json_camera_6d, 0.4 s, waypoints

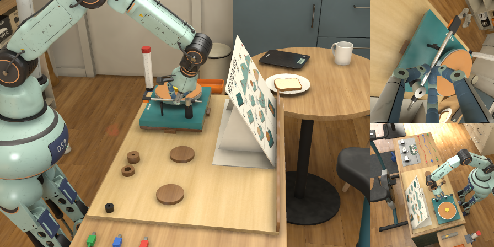R -32 -88 1554, -28 53 80, 13 -80 58, 2, tips 0 -14 147, 5 4 145, -6 5 146. Base. Camera 869, -5 -85 -53
{"arm": {"position": [-0.032, -0.088, 1.554], "rotation": [-0.951, -0.266, -0.158, 0.129, -0.805, 0.579], "gripper": 0.002, "thumb": [0.000, -0.014, 0.147], "index": [0.005, 0.004, 0.145], "middle": [-0.006, 0.005, 0.146]}, "base": [0.000, 0.000, 0.000]}

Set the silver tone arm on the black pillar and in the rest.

{"arm": {"position": [-0.031, -0.074, 1.562], "rotation": [-0.951, -0.266, -0.158, 0.129, -0.805, 0.580], "gripper": 0.002, "thumb": [0.000, 0.002, 0.139], "index": [-0.011, -0.006, 0.134], "middle": [0.010, -0.005, 0.134]}, "base": [0.000, 0.000, 0.000]}
